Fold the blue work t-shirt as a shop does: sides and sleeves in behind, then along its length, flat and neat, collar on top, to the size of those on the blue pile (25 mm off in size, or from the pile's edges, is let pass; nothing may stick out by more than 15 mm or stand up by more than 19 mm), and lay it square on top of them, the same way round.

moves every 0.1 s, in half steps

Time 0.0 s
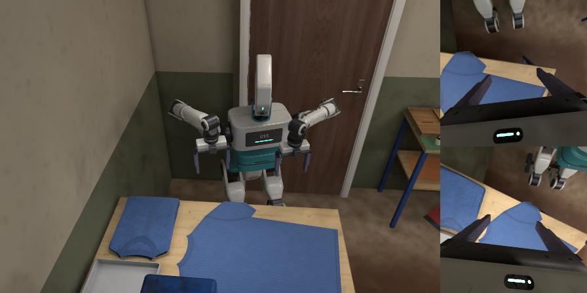C539 R482777548500600500598500519128e442731607 L574788552500600500598500519128e625734606

hold
B505500495
B517500483
B532499467
R498504497 B545498454
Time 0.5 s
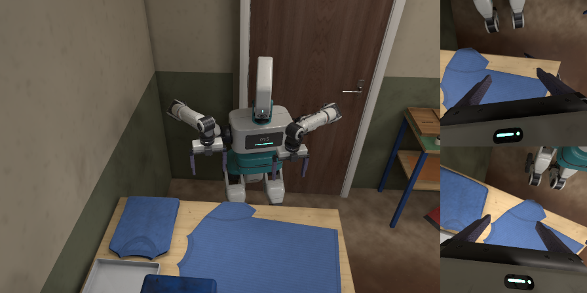C539 R476777543500600500599500512128e440731606 L568788540500600500599500512128e623734595

R496502498 L498502497 B552497447
B553498446
B547498452
B536499463
B520499479
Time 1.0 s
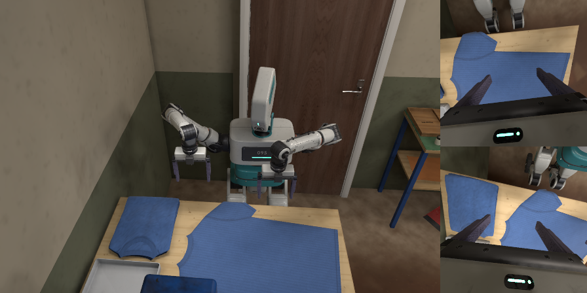C539 R459777531500600500600500495128e435731600 L550788513500600500600500495128e613734555

R502498503
R504498502
hold
hold
hold
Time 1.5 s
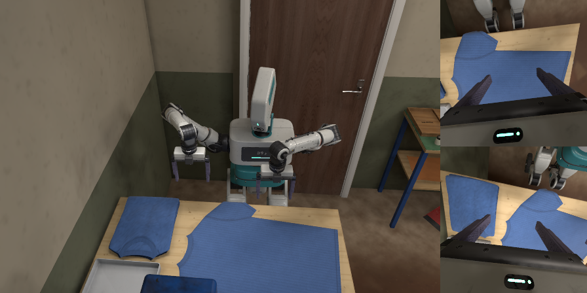C539 R460777532500600500600500494128e435731599 L550788513500600500600500494128e612734553

hold
L511506498500508500500
L522512498500514500494
L528514497500518500500
L531514498500520500491
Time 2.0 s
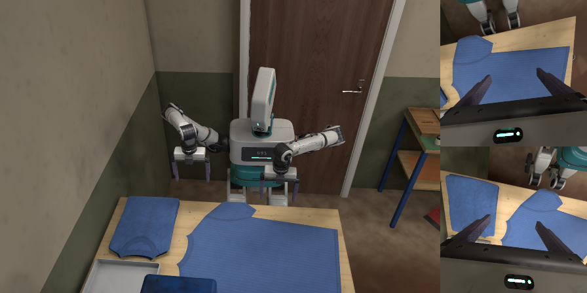C539 R460777532500600500600500494128e435731599 L554790512500600500599500483119e616735552

L535516496500522500500
L537518497500524500495
L540520497500526500500
L541520499500528500495e539512503
L545522497500530500500e537512504
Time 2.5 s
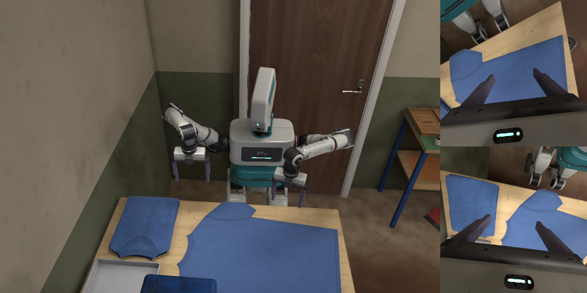C539 R460777532500600500600500494128e435731599 L565796512500600499591500459109e627739552

L546522496502530499495
L548524495502530499500
L549524497500532500495
L551524496499534498500
L551526496499534498495
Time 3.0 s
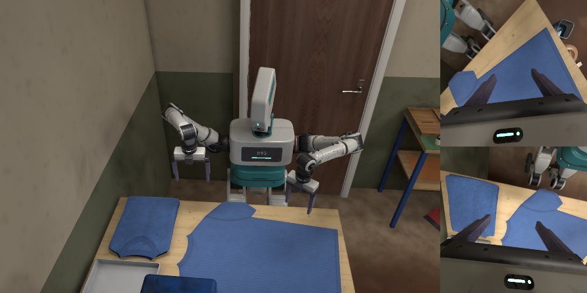C539 R460777532500600500600500494128e435731599 L579802510500600500574500433094e639745553

L551526496500534500500
L554526496500534500495e540522513
L554526496500534500500
L553524495500534500494
L553524495502534499500
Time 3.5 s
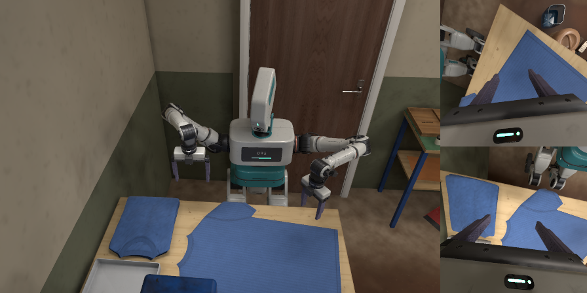C539 R460777532500600500600500494128e435732599 L593809509499600500549500413083e650753556

L551526496502534499495
L549526497499534498500
L549524497499532498496
L549524497500532500500e527516519
L548522495500532500495e526514520
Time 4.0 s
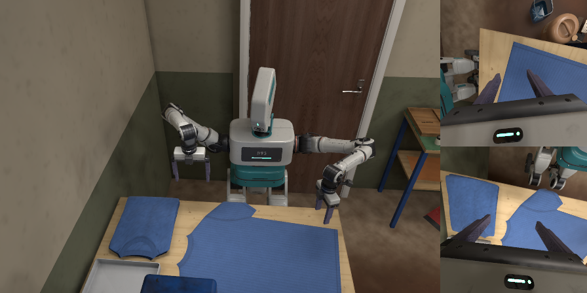C539 R460777532500600500600500494128e435731599 L607816508500600500519500402069e659760560

L544520495500530500500e524520516
L542522496500528500497
L542520496500526500500
L540518497499524498496
L535518496499522498500
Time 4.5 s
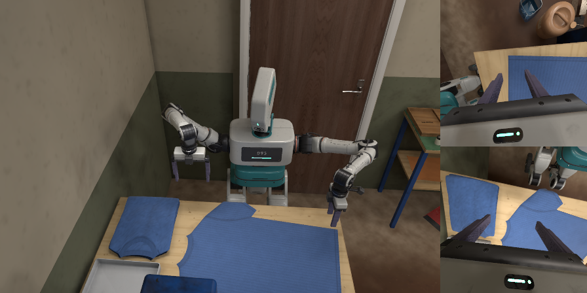C539 R460777532500600500600500494128e435731599 L618822507500600500494500400062e665765564

L531516498500522500500
L528514497500520500500
L524512497500516500500
L513506499
L504502500500502500497
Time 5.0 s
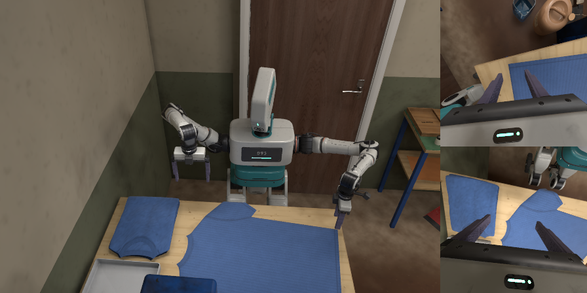C539 R460777532500600500600500494128e435731599 L624825506500600500480500402062e668769567

L500500500499500498497
hold
L500500500500500500500
hold
hold
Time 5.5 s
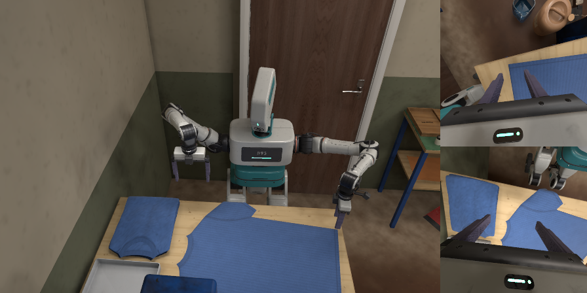C539 R460777532500600500600500494128e435731599 L624825506500600500480500402059e668769567

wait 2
R497500502500504500500
R490498506499508498500
R483498510498514497500
R477498516496520498500
R472500519495524496500
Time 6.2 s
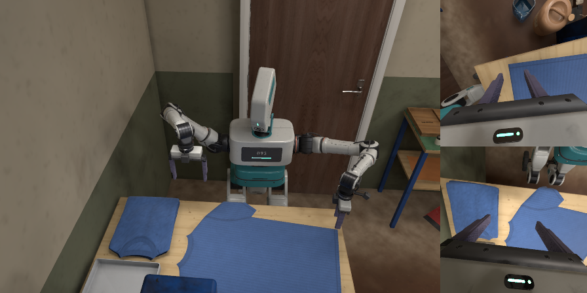C539 R456776534502600498599498484128e432733603 L624825506500600500480500402059e668769567

R469502523496530493500
R464502526498534492500
R464506530498538489500
R465512532497542488500e472530547
R465516532498544485500e471534550
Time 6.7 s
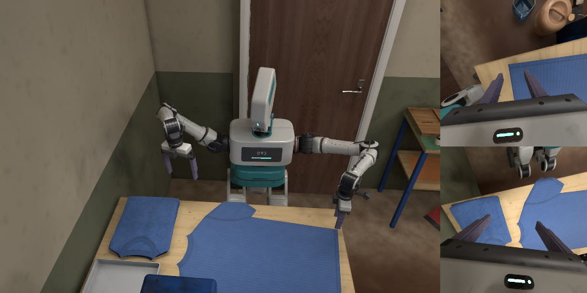C539 R447778541509599493587488452128e425740614 L624825506500600500480500402059e668769567

R471520533500544484500e468544544
R475526533500546481500
R482532529504546479500
R494536525506544475500
R505540520508542474500
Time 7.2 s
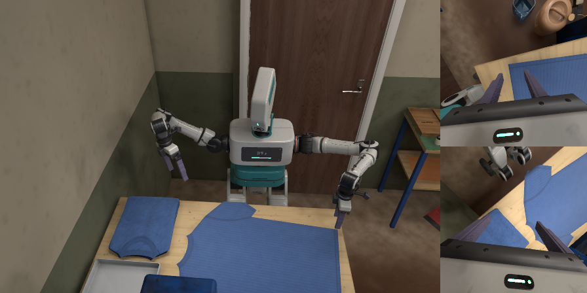C539 R441786550525596487555475420128e415756624 L624825506500600500480500402059e668769567

R515542514509540476500e471576510
R525542506511536475500e474576495
R535542500515532475500e475580482
R547542493518530475500e479580468
R556544485519526477500e483576455
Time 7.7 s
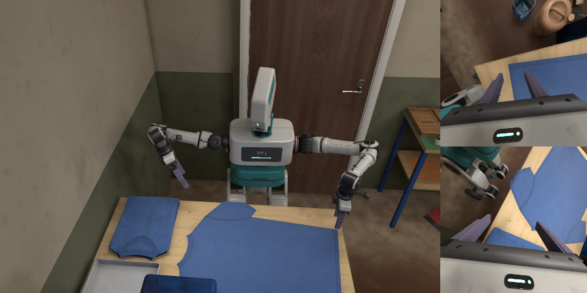C539 R449797551542590486519477405128e408777622 L624825506500600500480500402059e668769567

R567542479523520480500e490572436
R579536477523514484500e497564420 Le500500500
R586532477523512489500e504552412
R592522478523508496500e511534405
R593518485522506501500e519518405
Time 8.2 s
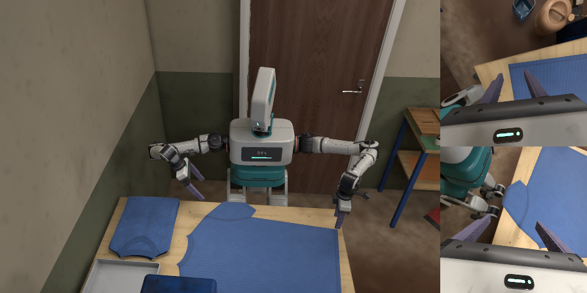C539 R471807545552585499503497400128e408793600 L624825506500600500480500402059e668769567

R592512490518506508500e523502410
R587510498515504514500e529492411
R580508502511504519500e534480415
R571510507508506521500e538470422
R563508509506508522500e539464435
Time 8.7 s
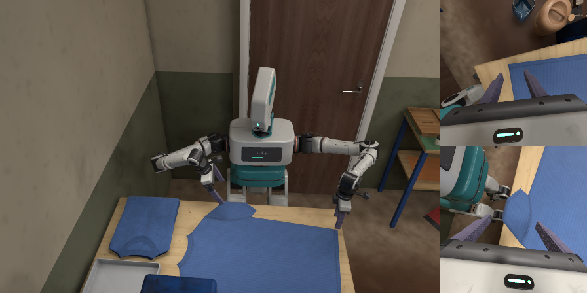C539 R494810544539592509498511401128e417789575 L624825506500600500480500402059e668769567

R553508511503508524500e542456441
R544510511499508526500e540456449
R534510510498508524500e540454458
R527510510497508523500e538454466
R520510507494508522500e535458472
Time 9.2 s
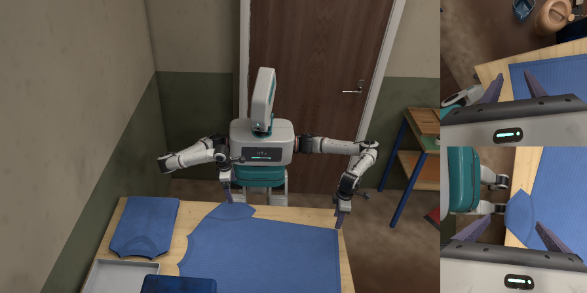C539 R506813547516598507487509401128e429777561 L624825506500600500480500402059e668769567

R515508505493508520500e532460479
R509506504493508516500e527464486
R506504503494506513500e522472490
R504504502496504509500
R503504501497502506500
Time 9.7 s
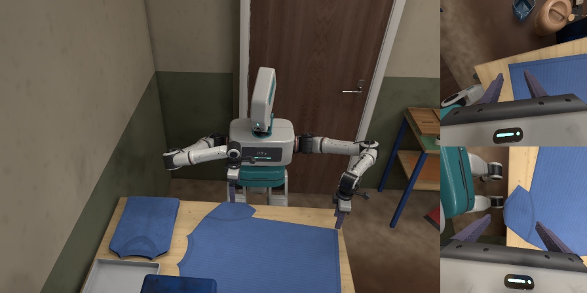C539 R508815548501600501480501402128e436768557 L624825506500600500480500402059e668769567

hold
hold
R497506506502502499460 L499506498500500500486
R495516515504502500460 L498514497
R495522519504500500460 L496522498
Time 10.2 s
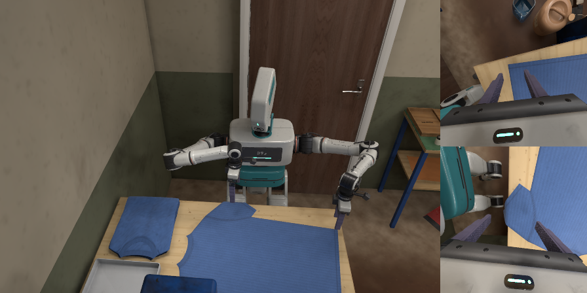C539 R508816550500600501479501402115e436769557 L624826506500600500480500402059e668769566

R494524522504500500460 L496524498
R494528522506500499463 L498524497e499500498
R494532522506500499500 L498526497
R493534520504502500500 L495526496500502500500
R493534520504502500500e486514508 L496526498
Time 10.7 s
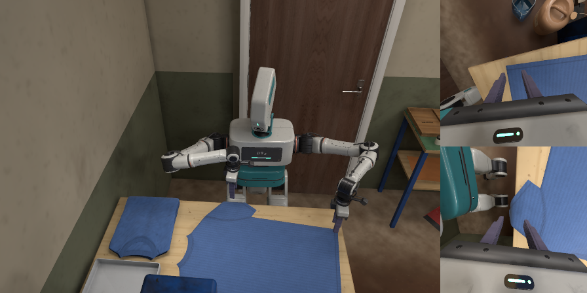C539 R506825556501600506479506402057e433773558 L623833505500600500479500402045e668770565

R494536517504500500500e488514507 L498524497
R496536516504500500500e491514505 L498522497
R496534514504500500500e490520503 L499522498
R497532511e492520502 L499520498
R498530508502500499500e495514503 L499516498
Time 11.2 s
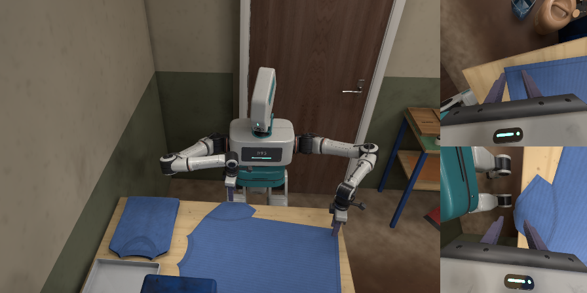C539 R505834560501600509479509403057e430778559 L623839504500600500479500402045e668772565

R497528506e495516503 L499516498
R498526504e498516501 L500514500
R499522503e500512500 L500512500
R499518503e498508501 L499508498
R499514503 L499508498
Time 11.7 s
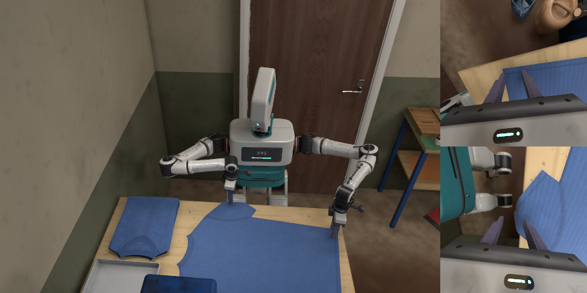C539 R505841561501599510479510403057e429782560 L623843504500600500479500402045e668773564

R500510500 L500506500
R502508499
R500506500 L500504500
R500504500 L500506500
R500504500503500501500
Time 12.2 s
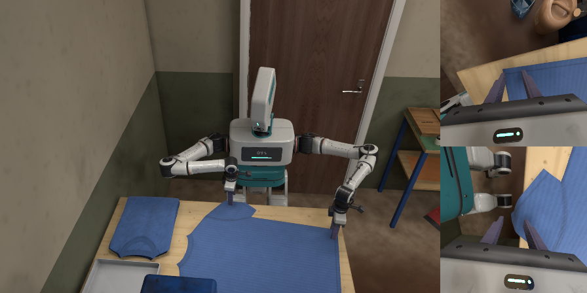C539 R505843561501600510479510403057e429782560 L622843504500600500479500402045e668773564

R500504500503500501500
hold
hold
hold
R499504494 L501504502500500500493
R498504489 L500504500500500500490
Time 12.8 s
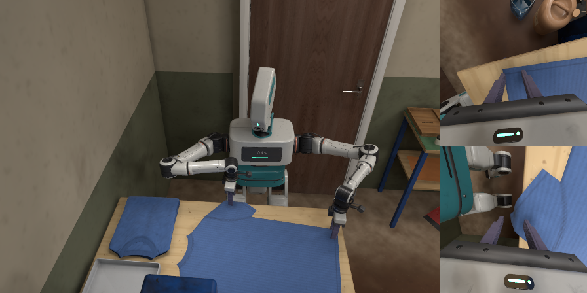C539 R505843560501599510479510403056e429782560 L622843504500600499479499402045e668774564

R498504485 L499504498503500501500
R497504483 L500504496
R496504481 L500506496502500499492
R495504480 L500506496500500500490
R497504479 L500504496500500500496
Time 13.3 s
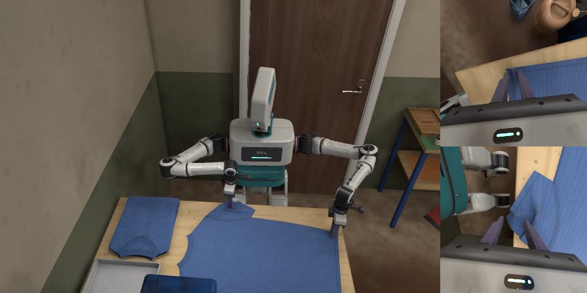C539 R504843555501599510479510403056e429783560 L622843503500600499479499402023e667773564

R496504477 L499504494502500499492
R496504477 L499504494
R496504477 L499504494500500500496
R496502477 L499504494
R496502477 L499504494501500502493
